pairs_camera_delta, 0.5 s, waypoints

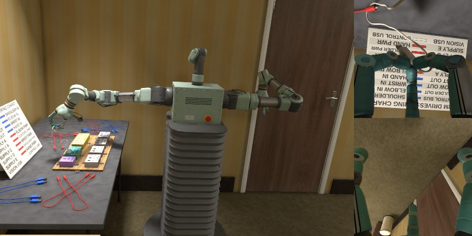R 554 -45 1922, -7 96 27, -9 -28 96, 142, tips 0 -82 147, 71 41 147, -71 41 147. L -673 55 1566, -58 79 18, 55 55 -63, 5, tips 0 9 133, 11 -7 129, -7 -6 133. Base. Camera 719, 7 -96 -27

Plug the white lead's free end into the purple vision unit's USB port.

R: position x=+0 y=+0 z=+0 rotation rx=+0.0 ry=+0.0 rz=+0.1 | L: position x=+39 y=+22 z=-43 rotation rx=-20.9 ry=+22.0 rz=+3.4 grip=-5 thumb thumb_x=+0 thumb_y=-5 thumb_z=-3 index index_x=+0 index_y=+0 index_z=+0 middle middle_x=+7 middle_y=+6 middle_z=-6 | base forward=+0 left=+0 turn_left=+0.0
